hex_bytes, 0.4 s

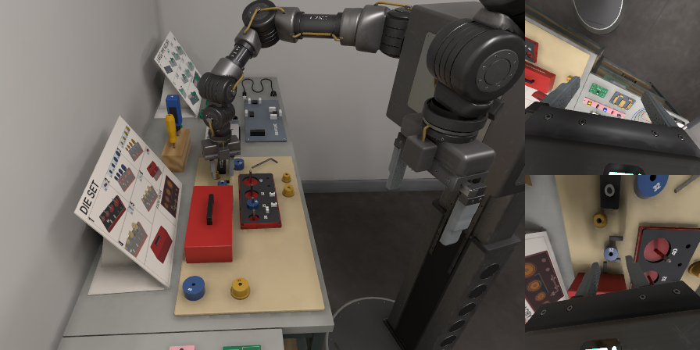R -115 681 939, 0 100 0, 94 0 33, 46. L 229 334 388, 0 100 0, 32 0 -95, 110. Base. Camera 755, 1 59 81, 100 -2 0

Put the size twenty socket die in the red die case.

82A7E987580D7ED77F94C800800800800800800000800800800
